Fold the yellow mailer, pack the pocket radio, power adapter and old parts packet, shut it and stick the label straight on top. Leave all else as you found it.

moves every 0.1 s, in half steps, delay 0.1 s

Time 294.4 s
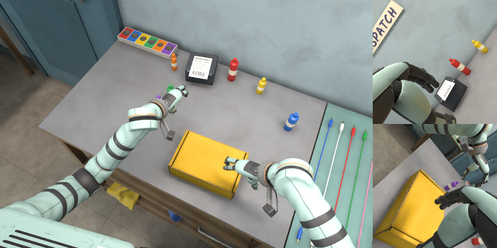C559 R536685316502599510422495562081t513489603i518589604m503589605e582658234 L493682385515589544455545423050t512492604i518430605m503429605e422696319

R498498499500500500500 L532494585497460488500e545436540
L524494568498468492500e540444529
L516494545498480494500e527454524
L509494527499488496500e509466520
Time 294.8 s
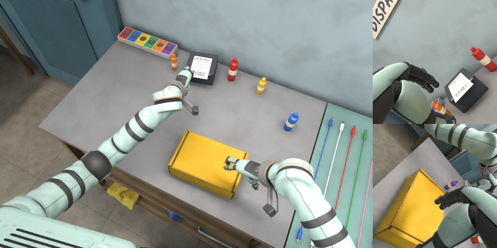C559 R536685316501599510422495562081t513489603i518589604m503589605e582658233 L499681400511589544478545414050t513492604i518430605m503429605e430684326

hold
hold
hold
B503500500
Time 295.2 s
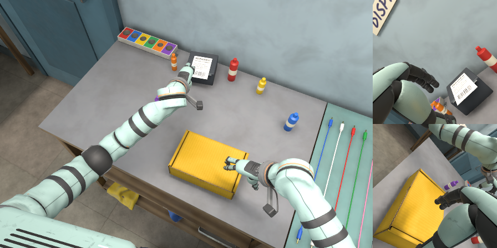C559 R535685316501599510422495562081t513489603i518589604m503589605e582658233 L499681402510589544480545413050t512492604i518430605m503429605e430682327

B512501500
L499500502 B525502500
B534502500
B533501500
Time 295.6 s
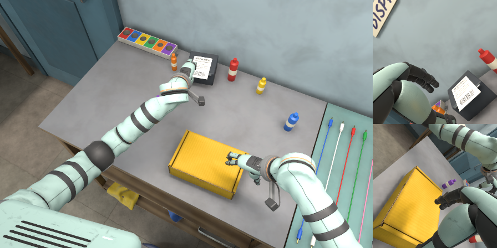C559 R539685324502599510422495562081t513489603i518589604m503589605e585658242 L502681410510589544480546413050t512492604i518430605m503429605e434682336

B523501500
hold
hold
hold
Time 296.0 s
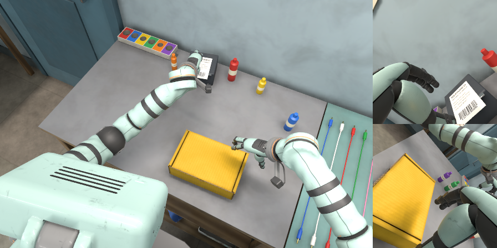C559 R542686331501599510422495562081t513489603i518589604m503589605e588657247 L505682416510589544480545413050t512492604i518430605m503429605e436683341

hold
hold
hold
hold
